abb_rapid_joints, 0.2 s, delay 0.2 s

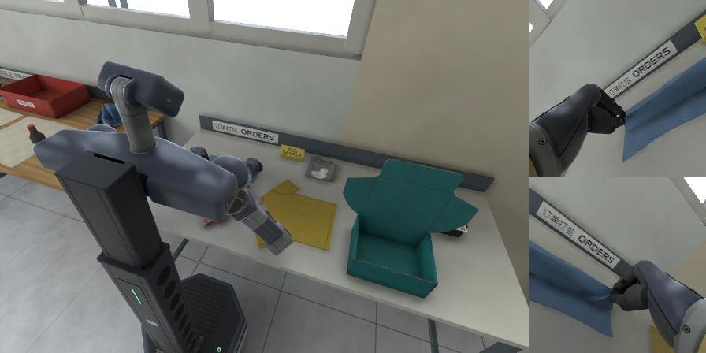R joints 55 32 -101 100 -38 -52 75, 561 -103 48, 62 0 -79, 79 0 62, 0, tips 14 40 125, 21 49 125, 4 50 125, -13 47 122, -28 49 110. L joints 88 16 -110 104 -31 -34 48, 547 153 47, 61 -1 -79, -79 0 -61, 0, tips 15 -40 125, 22 -51 126, 3 -46 125, -13 -47 122, -28 -49 109. Torso joints 545. Base. Camera -417 -473 923, 72 22 -66, 33 -94 4
T_ROB_R: MoveAbsJ [54.8,31.8,-101.2,99.7,-38.0,-52.0,75.0], vmax, fine, tool0;
T_ROB_R: g_MoveTo 0.0;
T_ROB_R: Set_thumb [14.0,40.3,124.6];
T_ROB_R: Set_index [20.9,48.6,125.0];
T_ROB_R: Set_middle [4.1,49.9,125.1];
T_ROB_R: Set_ring [-12.5,47.3,122.0];
T_ROB_R: Set_little [-28.1,48.8,109.6];
T_ROB_L: MoveAbsJ [87.6,15.6,-109.6,104.3,-30.9,-34.2,47.5], vmax, fine, tool0;
T_ROB_L: g_MoveTo 0.0;
T_ROB_L: Set_thumb [14.8,-40.3,124.9];
T_ROB_L: Set_index [22.2,-50.7,125.8];
T_ROB_L: Set_middle [3.4,-45.6,124.8];
T_ROB_L: Set_ring [-12.5,-47.0,121.9];
T_ROB_L: Set_little [-28.1,-49.2,109.3];
Set_torso [544.6];
Set_base [0.0,0.0,0.0];

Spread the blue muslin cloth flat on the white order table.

T_ROB_R: MoveAbsJ [54.9,31.8,-101.3,99.6,-38.1,-51.9,75.1], vmax, fine, tool0;
T_ROB_R: g_MoveTo 33.2;
T_ROB_R: Set_thumb [14.9,21.0,124.0];
T_ROB_R: Set_index [20.5,72.5,125.2];
T_ROB_R: Set_middle [3.9,70.4,125.0];
T_ROB_R: Set_ring [-12.5,71.1,122.5];
T_ROB_R: Set_little [-28.0,72.4,109.7];
T_ROB_L: g_MoveTo 32.5;
T_ROB_L: Set_thumb [15.1,-20.1,123.9];
T_ROB_L: Set_index [21.1,-70.5,125.1];
T_ROB_L: Set_middle [3.9,-69.1,124.9];
T_ROB_L: Set_ring [-12.7,-70.5,121.3];
T_ROB_L: Set_little [-29.0,-71.3,110.2];
Set_base [-0.2,0.0,0.0];
